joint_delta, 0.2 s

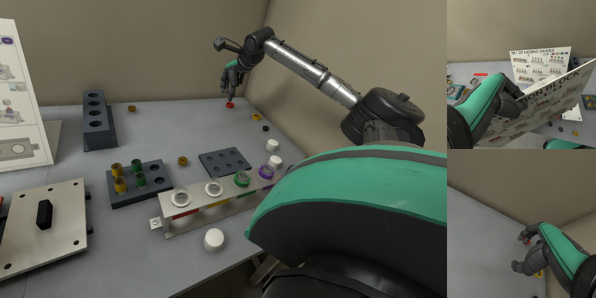R joints 56 91 -34 85 72 -67 33, 516 -622 108, 0 2 -100, 81 -58 -1, 49, tips 15 15 124, 24 79 125, 6 79 125, -10 40 66, -21 39 59. L joints 138 44 -67 80 99 -108 56, 490 178 448, -11 -33 -94, -99 -8 14, 0, tips 15 -37 124, 21 -49 125, 3 -49 123, -13 -47 121, -28 -49 109. Torso joints 160. Base. Head -52 32. Camera 158 -71 390, 39 -67 -63, -77 -62 19

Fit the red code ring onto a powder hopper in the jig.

R537393522347415493434501t500500500i500500500m500500500r500500499l499500500 L501499500498500499499500t503462479i497529483m502506497r502506497l500500500 B500500500
